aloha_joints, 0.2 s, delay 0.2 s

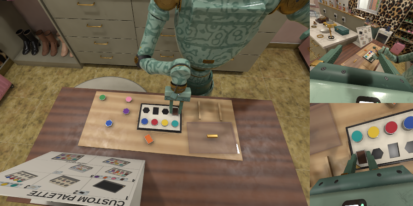R joints 24 23 -33 127 63 -133 -89, 441 -167 836, 41 0 -91, -1 -100 0, 31. L joints 22 63 20 140 -94 64 -23, 402 207 1197, 54 -81 -22, -83 -55 -2, 110. Torso joints 292. Base. Camera 782 -223 1484, -50 -6 -86, -9 100 -2
[0.390, 1.093, 0.351, 2.447, -1.636, 1.120, -0.395, 1.00, 0.419, 0.409, -0.579, 2.211, 1.104, -2.320, -1.558, 0.28, 0.292, 0.000, 0.000, 0.000]

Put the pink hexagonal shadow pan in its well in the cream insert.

[0.394, 1.095, 0.347, 2.449, -1.638, 1.118, -0.390, 1.00, 0.401, 0.399, -0.456, 2.295, 1.303, -2.579, -1.367, 0.39, 0.292, 0.000, 0.000, 0.000]
